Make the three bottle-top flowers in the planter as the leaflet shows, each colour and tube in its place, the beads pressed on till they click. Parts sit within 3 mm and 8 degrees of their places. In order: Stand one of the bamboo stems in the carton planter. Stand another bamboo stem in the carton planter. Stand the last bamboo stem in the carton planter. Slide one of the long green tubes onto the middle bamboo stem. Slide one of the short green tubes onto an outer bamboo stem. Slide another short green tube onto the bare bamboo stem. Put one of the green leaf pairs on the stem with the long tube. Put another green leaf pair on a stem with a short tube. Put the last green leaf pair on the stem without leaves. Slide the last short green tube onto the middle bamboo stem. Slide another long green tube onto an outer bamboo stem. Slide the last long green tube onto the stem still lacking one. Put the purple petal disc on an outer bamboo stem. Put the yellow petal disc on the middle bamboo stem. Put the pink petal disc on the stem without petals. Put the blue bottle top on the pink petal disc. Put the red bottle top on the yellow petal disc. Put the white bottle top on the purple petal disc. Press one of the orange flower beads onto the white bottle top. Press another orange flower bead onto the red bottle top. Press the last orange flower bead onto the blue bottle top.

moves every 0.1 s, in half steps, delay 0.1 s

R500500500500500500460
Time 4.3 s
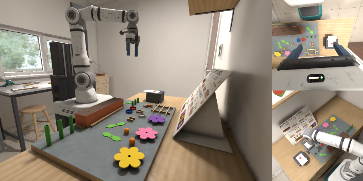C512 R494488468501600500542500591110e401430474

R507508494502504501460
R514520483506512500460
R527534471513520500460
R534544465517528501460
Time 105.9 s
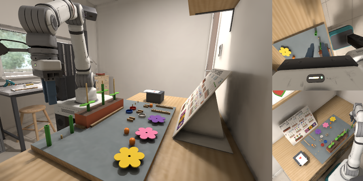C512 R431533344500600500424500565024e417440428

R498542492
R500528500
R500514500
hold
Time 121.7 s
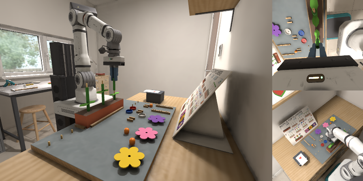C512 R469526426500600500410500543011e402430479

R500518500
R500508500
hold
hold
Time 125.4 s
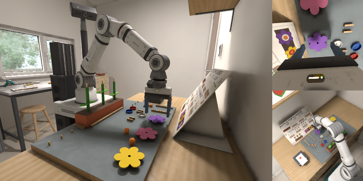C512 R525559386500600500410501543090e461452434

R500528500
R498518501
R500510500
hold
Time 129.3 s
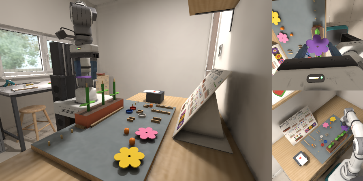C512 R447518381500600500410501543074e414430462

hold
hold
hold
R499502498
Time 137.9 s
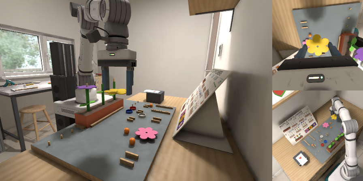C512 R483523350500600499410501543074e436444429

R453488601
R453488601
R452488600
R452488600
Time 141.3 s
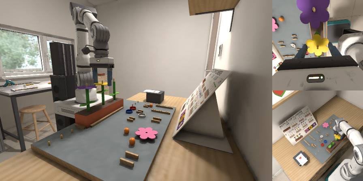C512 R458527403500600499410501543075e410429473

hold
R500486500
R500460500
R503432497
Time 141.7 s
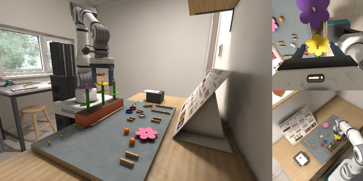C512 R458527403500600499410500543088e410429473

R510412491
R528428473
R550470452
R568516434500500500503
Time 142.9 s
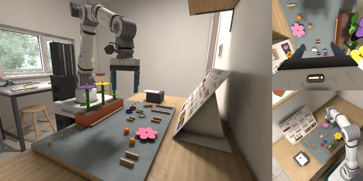C512 R490530374500600500410500543091e435438441

R568562434
R565566437
R559570445
R544568460
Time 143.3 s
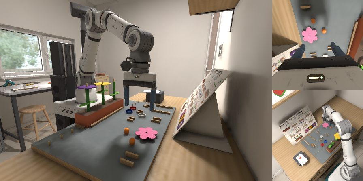C512 R504542361500600500410500543091e449450427

R523562479
R506546492
R500528500
R500514500
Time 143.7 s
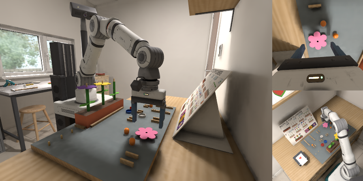C512 R510555355500600500410500543091e455458420

hold
hold
hold
hold
R500514500
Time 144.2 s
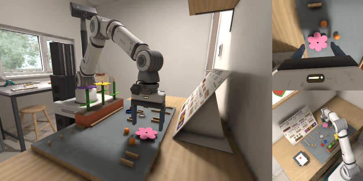C512 R510557355500600499410500543091e456458419

R498528501
R498534501
R500528500
R500520500
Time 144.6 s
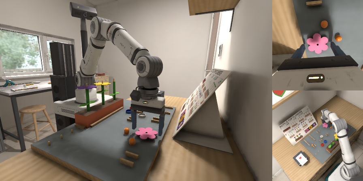C512 R510562355500600499410500543091e456460418

R500512500
hold
hold
R500500500500500500479
hold
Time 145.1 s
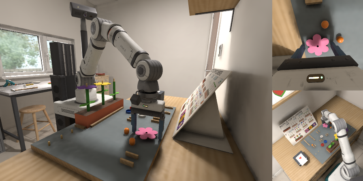C512 R510564355500600499410500543091e457461417

hold
hold
hold
R500498500500500500493
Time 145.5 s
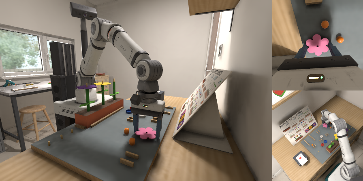C512 R510564355500600499410500543074e457461417

hold
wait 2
R500476500
R500450500
R497420505
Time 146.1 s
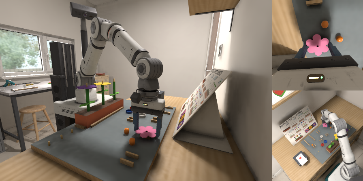C512 R510561355500600499410500543074e457461418

R495404510
R489396520
R482400532
R472410548
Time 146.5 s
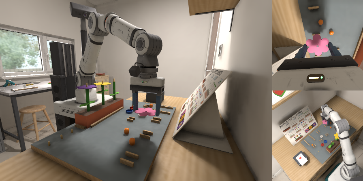C512 R508542358500600499410501543074e452453423

R466420560
R456434571
R453448581
R451462587
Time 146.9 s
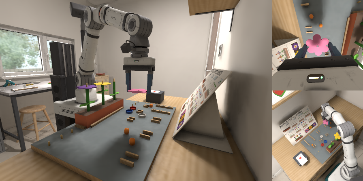C512 R501526371500600499410501543074e443442436

R449474590
R448482592
R446486593
R447488595
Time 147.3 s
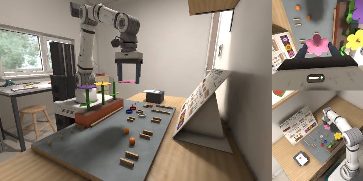C512 R490521390500600499410501543074e430434451

R447490595
R446490593
R448490592
R449492588
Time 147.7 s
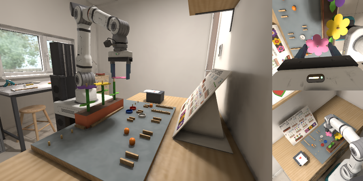C512 R479519409500600499410501543074e416430467

R453494583
R464502563
R475510543
R489514520
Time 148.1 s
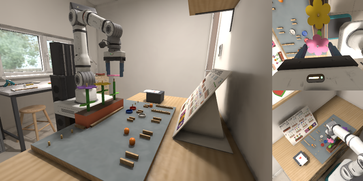C512 R470519424500600499410501543074e403430479

R496512507
R501508502
hold
hold
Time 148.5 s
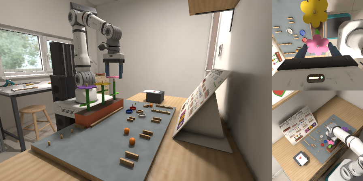C512 R469521426500600499410500543074e401430480

hold
R500502500
R500506500
R500510500
R500510500
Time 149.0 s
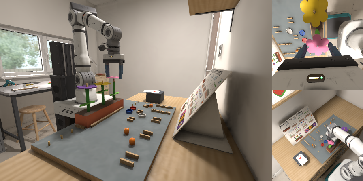C512 R469522426500600499410500543074e401430480

R500508500500498500500
R500508500
R500508500
R500508500
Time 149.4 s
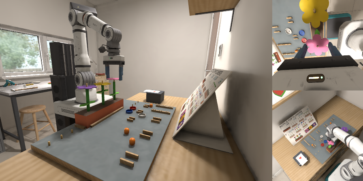C512 R469524426500600499409500542074e402430480

R500510500
R500512500
R500512500
R500510500
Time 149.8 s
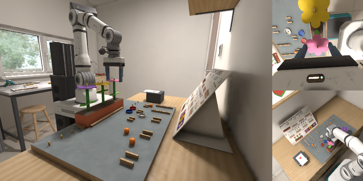C512 R469526426500600499409500542074e403430479

R500506500
R500504500
hold
hold
R500500500500500500514
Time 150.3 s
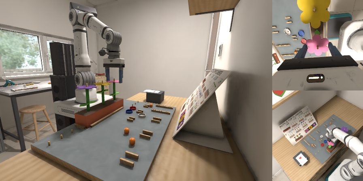C512 R469527426500600499409501542074e403430479

hold
hold
hold
R500488500
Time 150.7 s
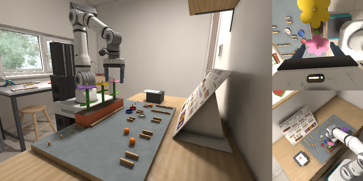C512 R469527426500600499409501542088e403430479

R500468500
R512450492498504501500
R534442480497508503500
R556450465495514506500
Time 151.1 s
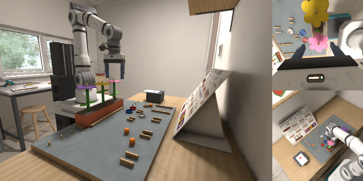C512 R471520425500600498410501544088e402430480

R572466454492520507500
R572496454490526509463
R563534459488530510500
R547568467488530510500
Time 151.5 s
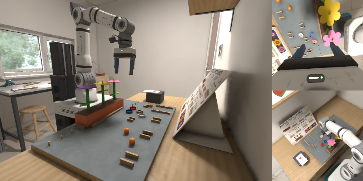C512 R485515416494600493418499557087e413429471

R531588478488530508500
R519598486490528507500
R510602491490524507500
R505600494492522507500
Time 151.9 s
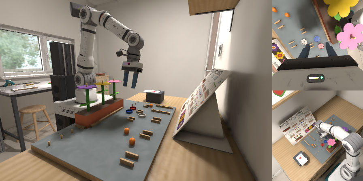C512 R491534412485598488432499573051e428432462

R501592498491520505500
R499578498493514504500
R498562501497508503500
R500542500
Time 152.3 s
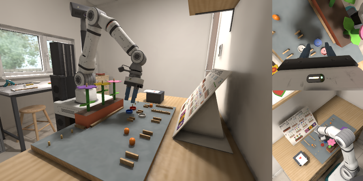C512 R491552411480597485442500581051e440436456

R500522500
R500510500
hold
hold
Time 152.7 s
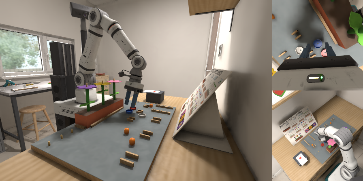C512 R491557411479597485442500582051e444437454

hold
R500516500
R500532500
R500538500
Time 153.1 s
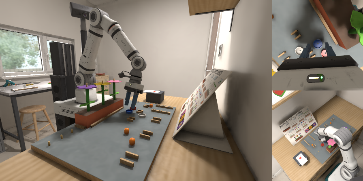C512 R492559411479597485442500582051e445438453

R500532500
R500522500
R500512500
hold
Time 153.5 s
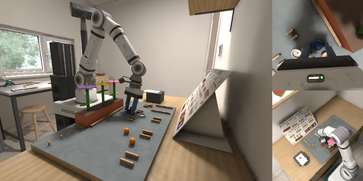C512 R492565411479597485442500582051e449440451

hold
R500500500500500500481
hold
hold
hold
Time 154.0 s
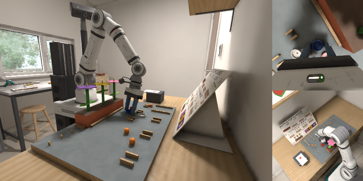C512 R492565411479597485442500582049e449440451

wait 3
R500500500500500500493
hold
hold
R500500500500500500504
hold
hold
R500474500
